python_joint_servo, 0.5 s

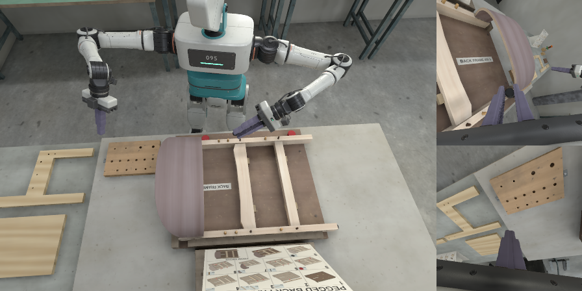R joints 121 76 -102 113 -101 87 -124, 495 -417 1055, 47 -17 -87, 35 94 0, 0. L joints 78 83 -76 127 -58 38 33, 426 146 1037, 35 -80 -49, -11 -56 82, 20. Torso joints 336. Base. Camera 965 132 1911, -47 -6 -88, -12 99 0
right.servo_j([2.106, 1.324, -1.778, 1.975, -1.766, 1.518, -2.164])
right.gripper.move(0.000)
left.servo_j([1.354, 1.451, -1.327, 2.225, -1.014, 0.662, 0.582])
left.gripper.move(0.020)
torso.move(0.336)
base.move(0.000, 0.000, 0.000)

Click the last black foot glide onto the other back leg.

right.servo_j([2.105, 1.325, -1.778, 1.975, -1.767, 1.517, -2.165])
left.servo_j([1.354, 1.450, -1.327, 2.224, -1.014, 0.664, 0.582])
left.gripper.move(0.000)
base.move(0.000, 0.000, 0.261)
